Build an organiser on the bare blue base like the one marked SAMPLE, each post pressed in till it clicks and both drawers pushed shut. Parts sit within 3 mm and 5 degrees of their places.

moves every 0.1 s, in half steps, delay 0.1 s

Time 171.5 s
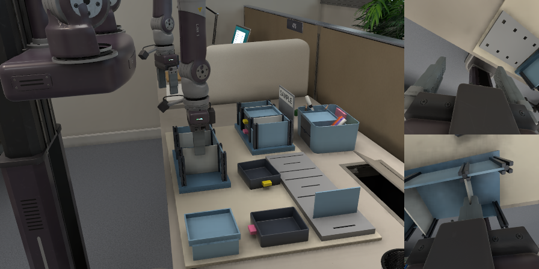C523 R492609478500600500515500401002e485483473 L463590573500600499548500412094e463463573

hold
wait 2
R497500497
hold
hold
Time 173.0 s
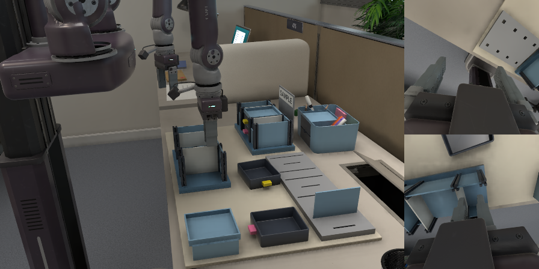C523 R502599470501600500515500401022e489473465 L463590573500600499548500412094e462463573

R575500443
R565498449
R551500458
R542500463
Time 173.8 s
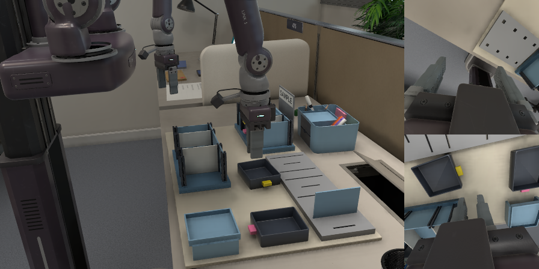C523 R529599450500600500515500401022e502477447 L463590573500600499548500412094e462463573

R583500437
R581500438
R581500438
R580500439
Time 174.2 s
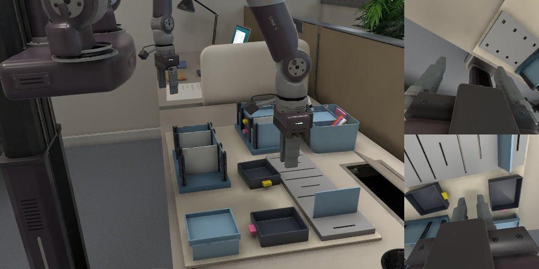C523 R547600437500600500515500401022e507483437 L463590573500600500548500412094e462463573

R582500439
R578502443
R566506451
R543518468500500497500
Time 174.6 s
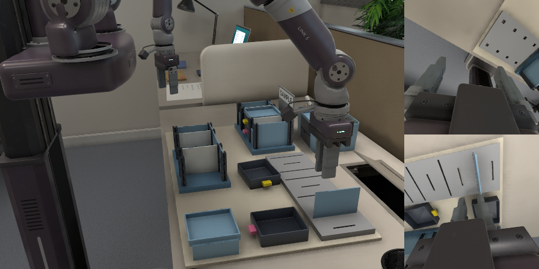C523 R563600424500600500515500401022e512494429 L463590573500600500548500412094e462463573

R521530485
R505522496
R500508500
hold
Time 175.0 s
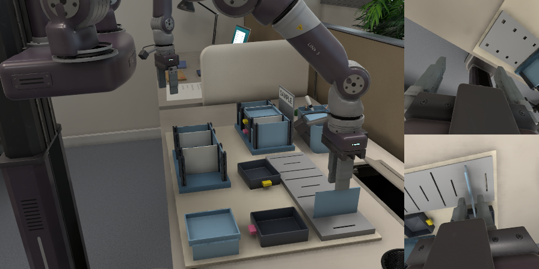C523 R568605421500600500515500401022e514503427 L463590573500600500548500412094e462463573

R498498501
hold
hold
R497514500
R497528500
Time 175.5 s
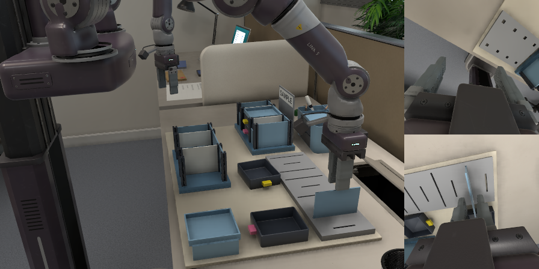C523 R568605421501600500515500401022e514503427 L463590573500600500548500412094e462463573

R499536498
R500532500
R497520500
hold
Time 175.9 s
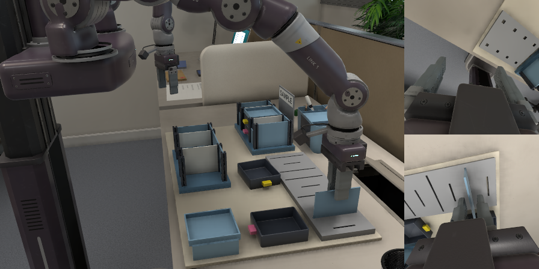C523 R568612421500600500515500401022e514511427 L463590573500600500548500412094e462463573

R497500500
hold
hold
R499496498500500500478
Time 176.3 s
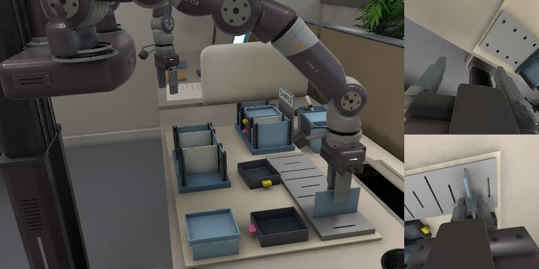C523 R568613421501600500515500401022e514511427 L463590573500600500548500412094e462463573

hold
hold
hold
R499498496
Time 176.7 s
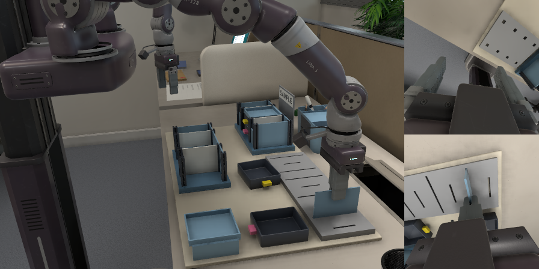C523 R568613421501600501515501401002e514511427 L463590573500600499548500412094e462463573

hold
hold
R497476497
R494456500
R474446512500500500500
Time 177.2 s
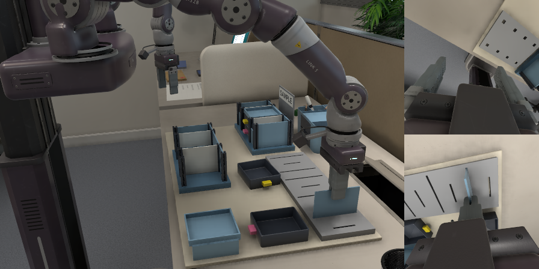C523 R568611421501600501515501401002e514510427 L463590573500600500548500412094e462463573

R447452527
R425458541
R411464550
R405468553
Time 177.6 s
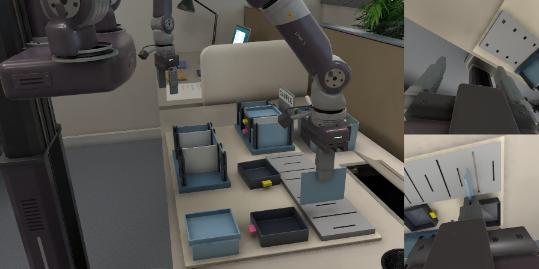C523 R559602426502600501515501401002e511492430 L463590573500600500548500412094e462463573

R406470550
R406470550
R405470553500500503500
R405470553
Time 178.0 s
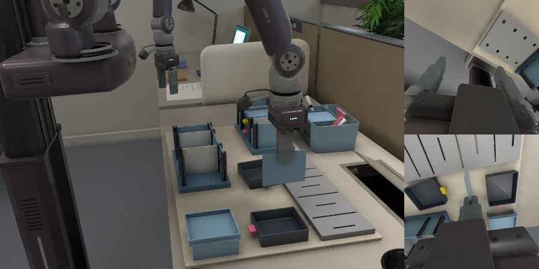C523 R539595438502600501515500401002e504477437 L463590573500600500548500412094e462463573

R404470551498500501500
R404470551
R407470551
R406470550
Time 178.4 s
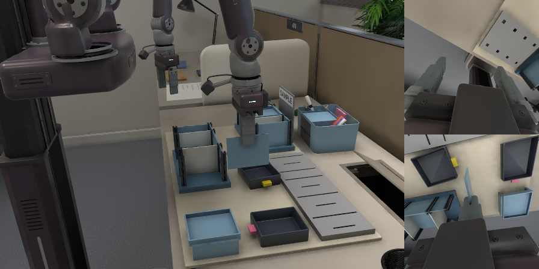C523 R519589449502600499515499401002e495466445 L463590573500600500548500412094e462463573

R407470549
R413474546
R425484541
R450508525
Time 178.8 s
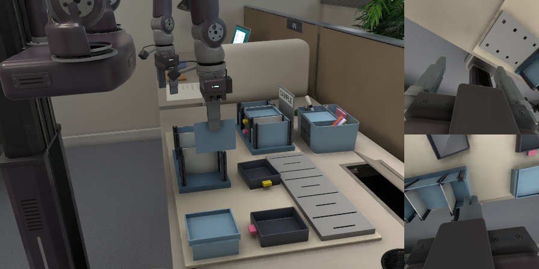C523 R500583460502600500515499401002e484458454 L463590573500600500548500412094e462463573

R475526511
R491524502
hold
hold
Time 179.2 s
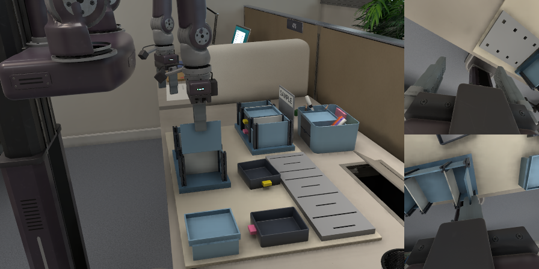C523 R494586464501600500515500401002e482460458 L463590573500600499548500412094e462463573

hold
hold
hold
R499504498
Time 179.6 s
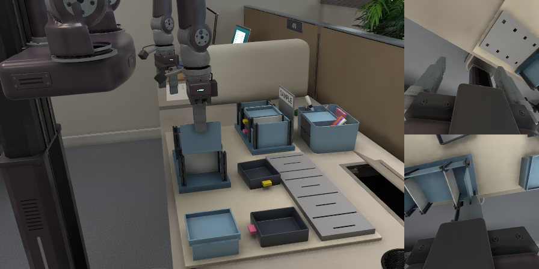C523 R494586464501600500515500401002e483461458 L463590573500600499548500412094e462463573

R497510500
R497514500
R499518498
R499534498
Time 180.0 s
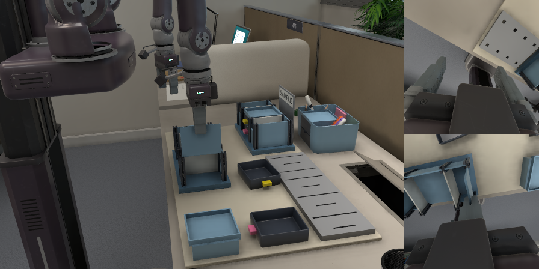C523 R494589464501600500515500401002e483463459 L463590573500600499548500412094e462463573

R499554498
R499570498
R497576497
R497560497
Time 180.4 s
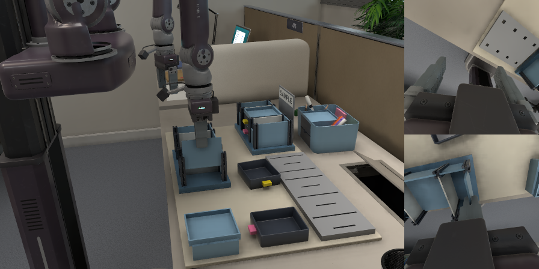C523 R494600464500600500515500401002e486473460 L463590573500600500548500412094e462463573

R497540500
R497518500
Re459510480
Re458506478
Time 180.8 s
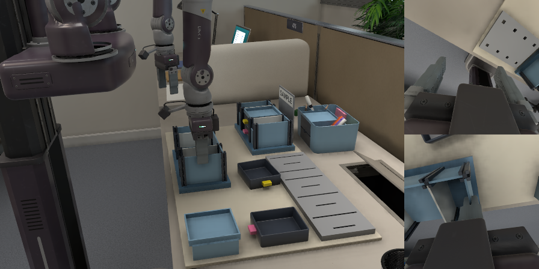C523 R494609464501600500515500401002e489482462 L463590573500600500548500412094e462463573

Re458506478
hold
hold
R499500498500500500520
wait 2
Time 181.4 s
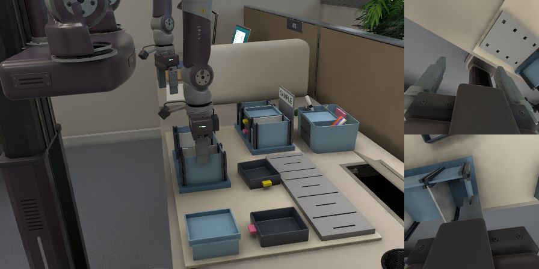C523 R494609464501600500515500401006e489482462 L463590573500600499548500412094e462463573

hold
hold
hold
hold
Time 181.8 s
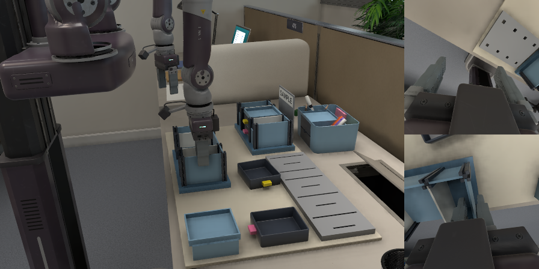C523 R494609464501600500515500401022e489483462 L463590573500600499548500412094e462463573

R497486497
R499472498
R499456498
R499448498
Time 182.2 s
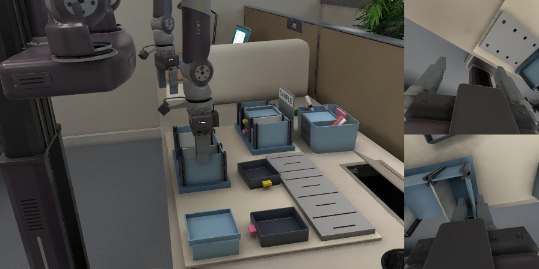C523 R494605464501600500515500401022e489480461 L463590573500600499548500412094e462463573

R499454498
R499468498
R499482498
hold
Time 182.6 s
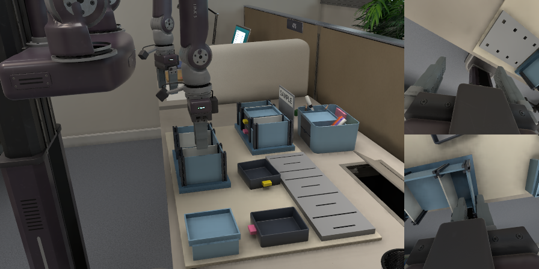C523 R494597464501600500515500401022e486471460 L463590573500600499548500412094e462463573

hold
hold
B499500500
B491500501
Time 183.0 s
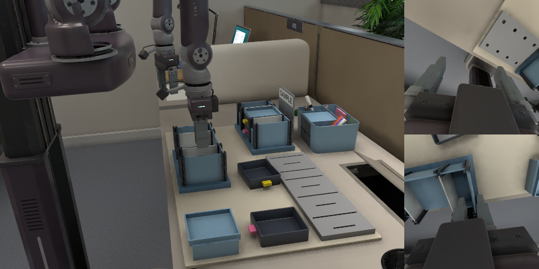C523 R494597464501600500515500401022e487470460 L463590573500600499548500412094e462463573

B476500502
B460500502
B452500503
B451500503
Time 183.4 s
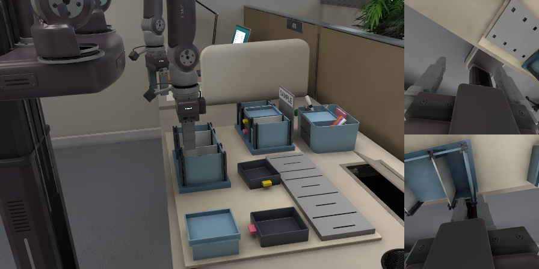C523 R483597463500600500516500401022e477470459 L451590572499600499548500412094e452463572

B459499503
B473499502
hold
R513504500
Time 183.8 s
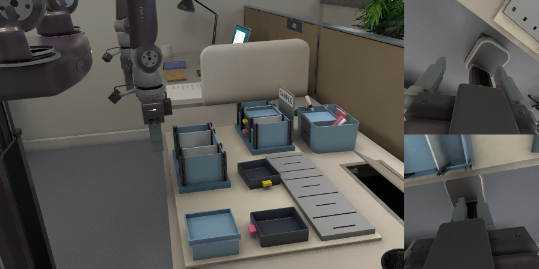C523 R466596460501600500517500401022e461470457 L433590569501600500549499413094e435463569

hold
hold
hold
hold
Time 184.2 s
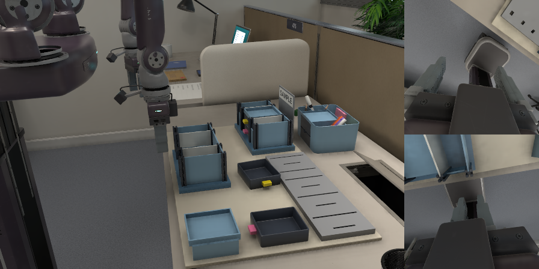C523 R469597461501600500517500401022e461470457 L436590569499600499549500413094e435463569

hold
hold
R513502491500492500500
R524504479500482500500 L499498498
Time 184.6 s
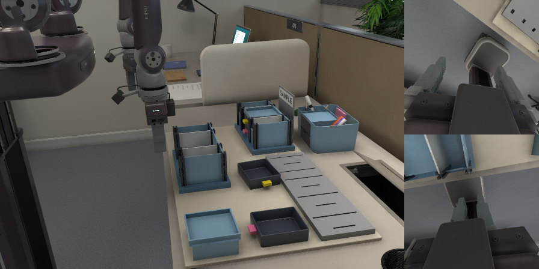C523 R468597460501600500517500402022e461470457 L435590569500600499549500413094e435463569

R536506469500472500500
R550506463500466500500e524512461 Le501500502
R553508457500462500500e528514460
R551508456499462498500e535512464
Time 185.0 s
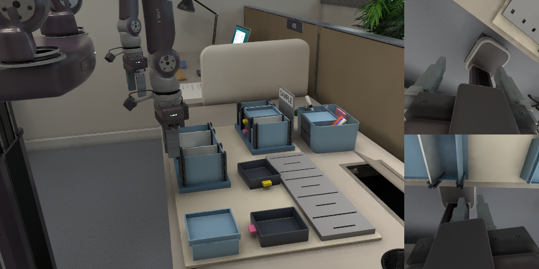C523 R477598454500600500538500408022e466472451 L435590569500600499549500413094e435463569

R547508457500460500500e539510466 Le501500502
R544508456500460500500
R540508455502460499500
R535508454502462499500
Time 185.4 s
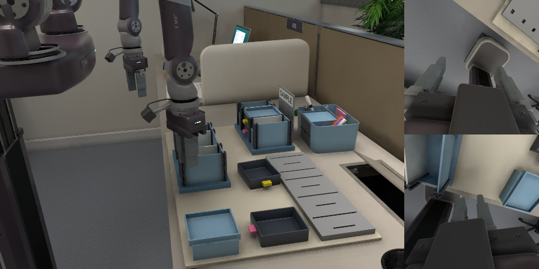C523 R487600444500600500563500423022e475474443 L435590569500600499549500413094e435463570

R529508454500462500500
R522508452500462500500
R515508453499460498500
R509506450502460499500
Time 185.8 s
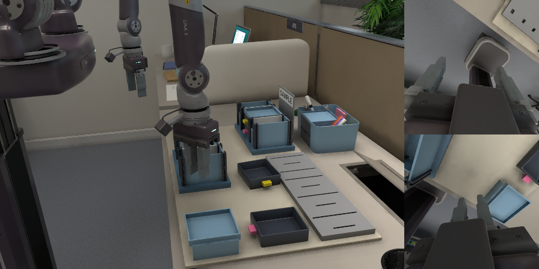C523 R492603434500600500583500444022e481476435 L435590569500600499549500413094e435463570

R504506449500462500500
R498508449500462500500
R494508447500460500500
R488508447500462500500
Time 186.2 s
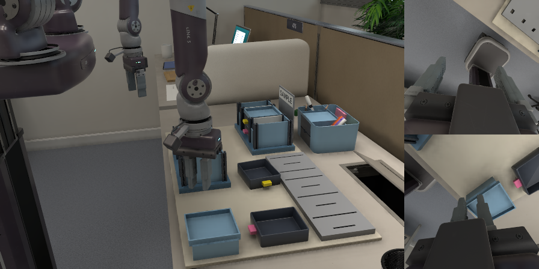C523 R493605423501600500596500471022e483478426 L435590569500600499549500413094e435463570

R483506446500462500500
R478506447499462498500
R477508446499462498500
R477512449498464501500
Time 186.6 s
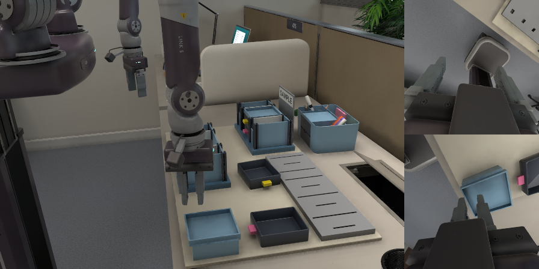C523 R489607412501600500600499499022e480480415 L435590569500600500549500413094e435463570

R481524463498474501500
R490534479500486500500
R496524493
hold
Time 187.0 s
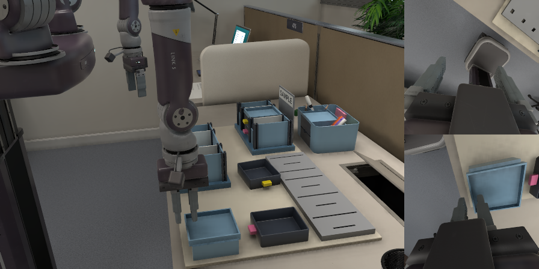C523 R485613405500600500599500516022e477485408 L435590569500600500549500413094e435463570

hold
hold
hold
hold
R500512500
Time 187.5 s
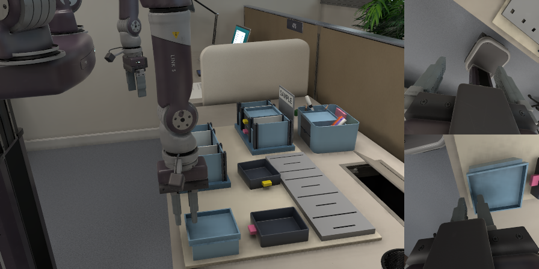C523 R485613405500600500599500516022e477486408 L435590569500600500549500413094e435463570

R500524500
R498528501
R498526501499500498500
R497516500
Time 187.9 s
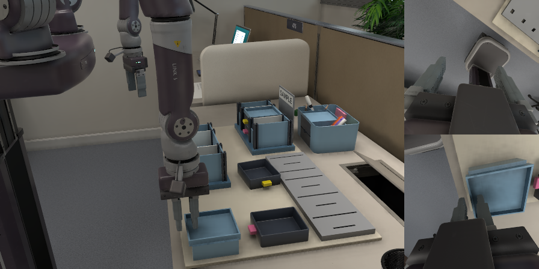C523 R486617405500600500599500516022e477491408 L435590569500600500549500413094e435463570

hold
hold
R500498500
R500498500500500500478
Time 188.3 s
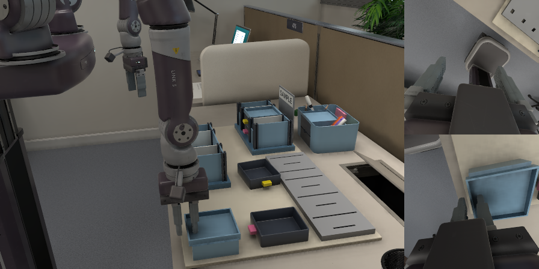C523 R485619405501600500599499516022e476493409 L435590569500600500549500413094e435463570

hold
hold
hold
hold
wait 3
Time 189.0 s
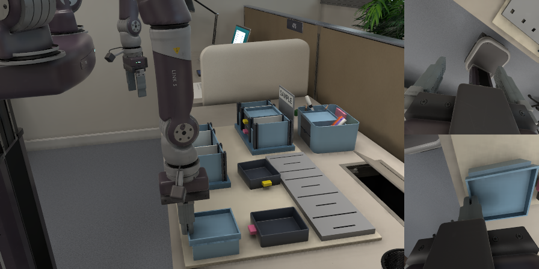C523 R486619405501600499599500516002e476493409 L435590569500600500549500413094e435463570

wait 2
R497478503
R498454507
R496432522
R493424543
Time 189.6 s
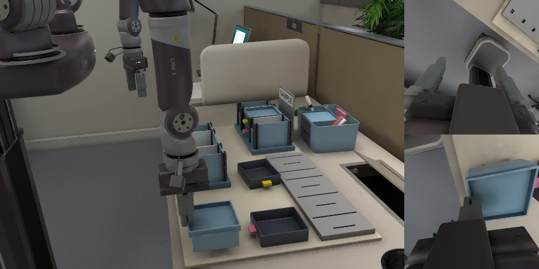C523 R486613407501600499599499516002e476488410 L435590569500600500549500413094e435463570

R491432566
R488446584
R486458594
R486464600
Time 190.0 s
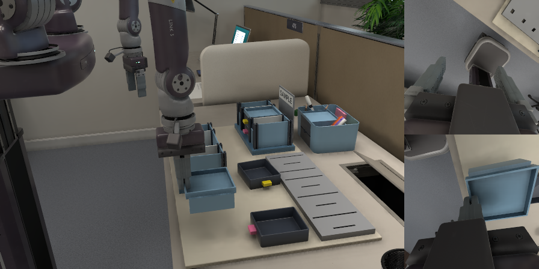C523 R484599422501600499599499516002e474474421 L435590569500600500549500413094e435463570

R484468598
R484468598
R484468598
R484468598
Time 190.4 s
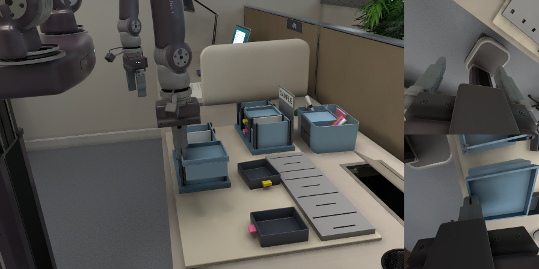C523 R482592443501600499599499516002e471467439 L435590569500600500549500413094e435463570

R484468598
R484468598
R483468597
R483472594
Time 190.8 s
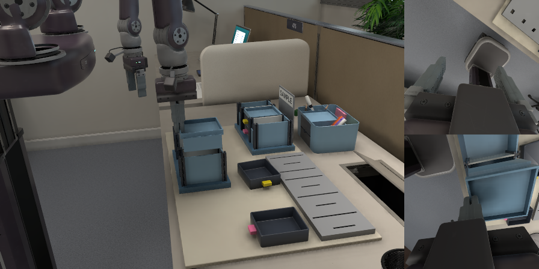C523 R480584464501600499599499516002e469459457 L435590569500600500549500413094e435463570

R485480595
R486490591
R489518573
R493546551
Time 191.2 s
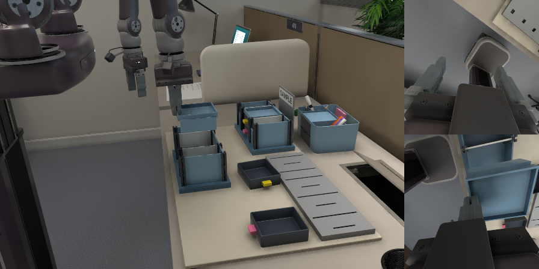C523 R478581484501600499599499516002e462457470 L435590569500600500549500413094e435463570

R498554525
R499546508
R497528500
hold
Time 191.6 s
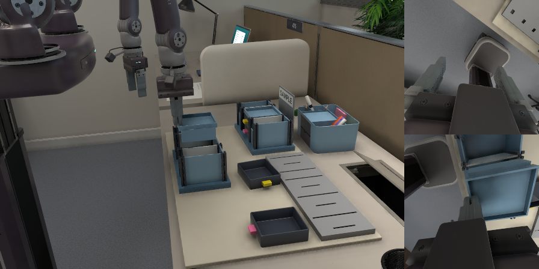C523 R477592489500600500599500516002e463466477 L435590569500600500549500413094e435463570

hold
hold
hold
hold
R500498497
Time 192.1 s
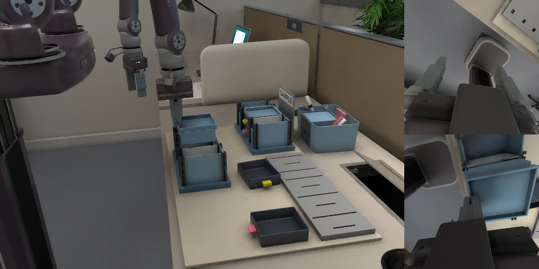C523 R477592489500600500599500516002e464467478 L435590569500600499549500413094e435463570

hold
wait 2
R500504497
R500508497
R500510497
